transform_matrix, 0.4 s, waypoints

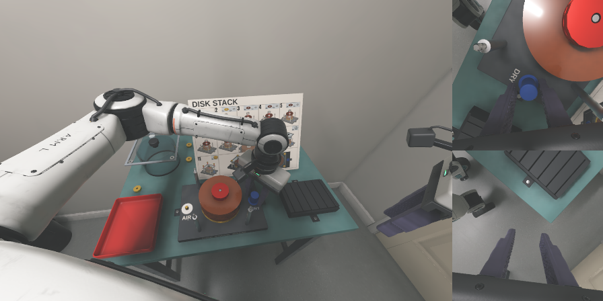R 361 -299 1022, 0 0 -100, 81 -59 0, 42. L 409 -9 908, 0 1 -100, 47 88 1, 38. Base. Head 15 45. Camera 148 20 1367, 69 18 -71, 25 -97 0
right matrix: 0.590 0.808 0.001 0.361 0.808 -0.590 0.003 -0.299 0.003 -0.001 -1.000 1.022; gripper: 0.042
left matrix: -0.883 0.470 0.004 0.409 0.470 0.883 0.005 -0.009 -0.001 0.007 -1.000 0.908; gripper: 0.038
base: 0.000 0.000 0.000
head: 0.255 0.783

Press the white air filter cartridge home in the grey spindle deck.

right matrix: -0.117 0.993 -0.001 0.417 0.993 0.117 0.005 -0.221 0.005 -0.001 -1.000 0.997
left matrix: -0.882 0.471 -0.002 0.410 0.471 0.882 0.006 -0.009 0.005 0.004 -1.000 0.919
